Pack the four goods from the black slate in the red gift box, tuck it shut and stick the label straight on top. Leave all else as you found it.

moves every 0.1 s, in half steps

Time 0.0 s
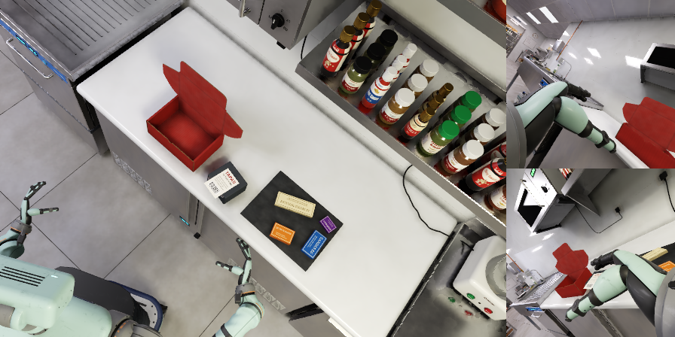C565 R539842315425510565565492576080t513490603i518589604m503590605e507862221 L386864363585502553550530419081t513510603i518411604m503411605e329856258

R500498500 L500498500
L498498504
L493498514495504504500
L486498533489508509500
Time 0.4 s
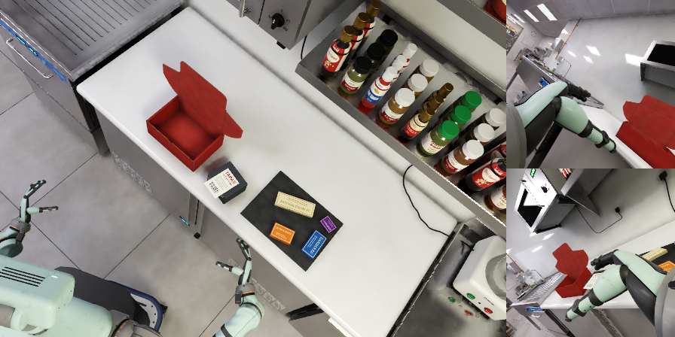C565 R540842314425510565565492576080t513490603i518589604m503590605e506862221 L385864365586505551548529417081t513510603i518411604m503411605e328856260

L480494551483512514500
L475486563477516519500
L471472571474520525500e440468581
L473454570472526529500e439456593
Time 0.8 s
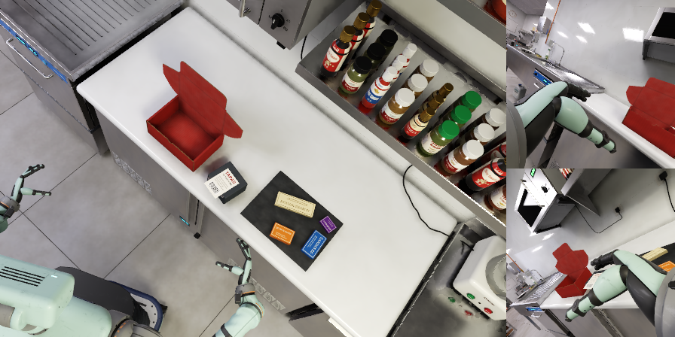C565 R539842315425510565565492576080t513490603i518589604m503590605e506862221 L380861379589527536531519407081t513510603i518411604m503410605e317851274

L478432560473530533500e445446596
L485412544476532533500e451436594
R500498500 L489402525480532535500e458428590
L494398505484532537500e463424578
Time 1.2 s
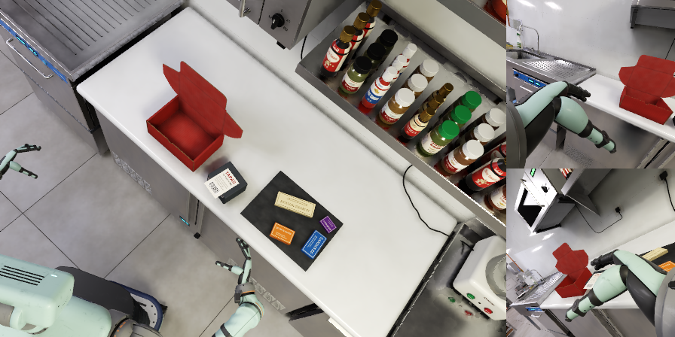C565 R539842315425510565565492576080t513490603i518589604m503590605e506862221 L377842386584554507504507400081t513510603i518411604m503410605e305837295

L497404490487532534500e472426566
L496416483490528529500e480432551
L497436481495520522500e487448534
L498460486499512514500e493466519
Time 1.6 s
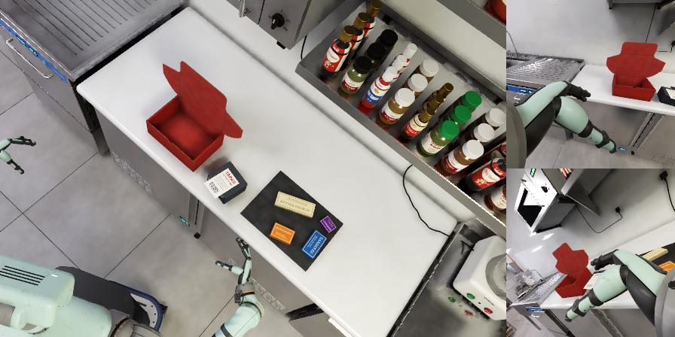C565 R539842315425510565565492576080t513490603i518589604m503590605e506863221 L376827382571569489485500401081t513510603i518411604m503410605e301823306

L499482493500506506500e499488508
L500492497e501496504
hold
L499500498500500500500
